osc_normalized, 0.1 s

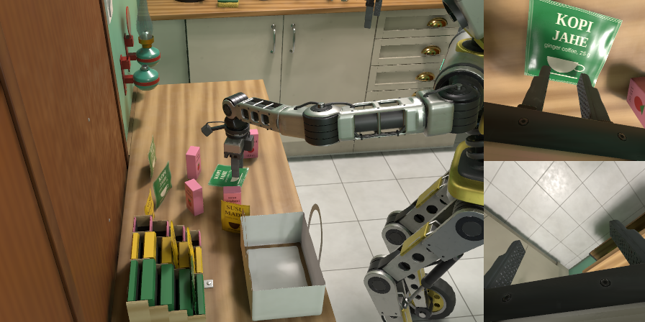R 380 -349 308, 0 0 -100, 0 100 0, 110. L 579 259 35, -1 0 -100, 20 -98 0, 36. Base. Camera 38 1347 949, 35 -73 -59, -90 -43 0

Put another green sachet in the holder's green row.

[0.000, 0.000, 0.000, 0.000, 0.000, 0.000, -1.00, 0.005, 0.005, -0.002, 0.000, -0.001, 0.009, 0.35, 0.000, 0.000, 0.000]
